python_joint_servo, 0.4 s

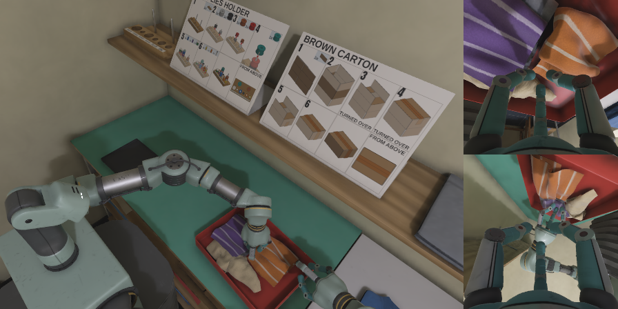R joints 80 77 -81 87 163 -77 -143, 500 -368 189, 29 79 -54, -94 34 -1, 35, tips 0 -26 147, 22 13 146, -22 12 146. L joints 94 -16 -106 58 -101 86 16, 495 -190 65, -1 -10 -100, 86 -51 4, 22, tips 0 19 146, 16 -10 147, -16 -10 147. Torso joints 295. Base. Camera 47 -437 1043, 53 46 -71, 70 -71 6
right.servo_j([1.393, 1.347, -1.406, 1.512, 2.850, -1.345, -2.490])
right.gripper.move(0.035)
right.move_thumb(0.000, -0.026, 0.147)
right.move_index(0.022, 0.013, 0.146)
right.move_middle(-0.022, 0.012, 0.146)
left.servo_j([1.639, -0.281, -1.843, 1.016, -1.761, 1.506, 0.283])
left.gripper.move(0.022)
left.move_thumb(0.000, 0.019, 0.146)
left.move_index(0.016, -0.010, 0.147)
left.move_middle(-0.016, -0.010, 0.147)
torso.move(0.295)
base.move(0.000, 0.000, 0.000)

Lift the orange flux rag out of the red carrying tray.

right.servo_j([1.394, 1.346, -1.407, 1.513, 2.848, -1.344, -2.488])
right.move_middle(-0.023, 0.012, 0.146)
left.servo_j([1.587, -0.366, -1.914, 0.888, -1.775, 1.529, 0.211])
left.move_thumb(0.000, 0.018, 0.146)
left.move_index(0.017, -0.010, 0.147)
left.move_middle(-0.017, -0.010, 0.147)
